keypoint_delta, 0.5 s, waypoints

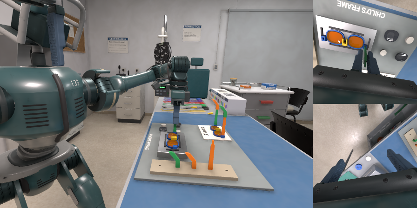R -188 -4 228, 0 100 0, 57 0 82, 110. L 81 210 637, -1 100 0, 9 0 100, 13. Base. Camera 300, 1 23 97, 100 -3 0

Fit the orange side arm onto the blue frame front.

R500500500 L500485500501500509499500491 B500500500
